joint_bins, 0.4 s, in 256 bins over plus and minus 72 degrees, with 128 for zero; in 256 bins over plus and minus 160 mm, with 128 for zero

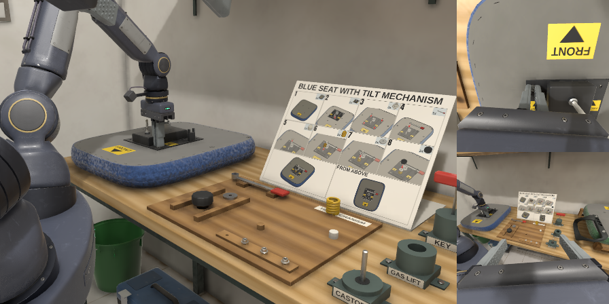R joints 28 -22 -22 100 44 95 79, 283 -345 415, 62 67 -41, 75 -66 5, 110. L joints 6 16 -36 106 -7 48 170, 345 458 87, 0 0 -100, -44 90 0, 7. Torso joints 427. Base. Camera 248 -724 391, 24 93 -28, 97 -25 0

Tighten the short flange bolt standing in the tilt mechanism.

128 128 128 128 128 128 128 255 138 126 140 128 122 129 64 1 128 128 128 128
